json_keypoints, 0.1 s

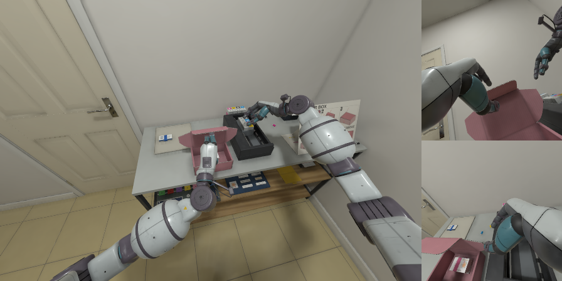R 775 -205 241, -10 73 -68, 99 12 -2, 28, tips 22 25 153, 22 91 154, 8 54 93. L 602 -8 231, 93 -7 -37, -37 -5 -93, 30, tips 22 -24 153, 21 -96 153, 9 -54 93. Base. Head 0 45. Camera 147 -1 700, 71 0 -70, 0 -100 0
{"right": {"points": [786.8, -292.4, 322.1, 751.3, -207.8, 241.1, 798.8, -202.2, 240.3], "thumb": [21.6, 24.6, 153.4], "index": [22.0, 91.1, 154.5], "middle": [8.5, 54.4, 93.1]}, "left": {"points": [490.9, 0.2, 275.1, 593.0, -8.9, 207.8, 611.6, -6.3, 254.5], "thumb": [21.6, -24.3, 153.0], "index": [21.4, -95.7, 153.1], "middle": [8.5, -54.4, 92.6]}, "base": [0.0, 0.0, 0.000], "head": [-0.002, 0.780]}

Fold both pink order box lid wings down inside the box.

{"right": {"points": [787.6, -292.2, 321.1, 752.2, -207.6, 240.1, 799.4, -202.0, 239.3], "thumb": [21.5, 24.8, 153.4], "index": [21.0, 91.2, 154.7], "middle": [8.4, 53.7, 93.1]}, "left": {"points": [500.3, 47.8, 276.9, 606.2, 37.7, 216.3, 621.2, 36.1, 262.0], "thumb": [21.5, -25.1, 153.0], "index": [21.5, -92.0, 154.4], "middle": [8.6, -54.6, 92.4]}, "base": [0.1, -0.1, 0.000]}
